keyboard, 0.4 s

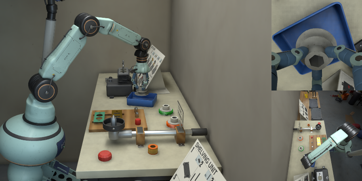R 29 574 1739, -1 100 0, -34 0 94, 31, tips 0 -23 146, 20 12 147, -20 12 146. Base. Camera 673, 0 32 95, 100 1 0

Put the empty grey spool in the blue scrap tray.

> d1 f12 w1 x15
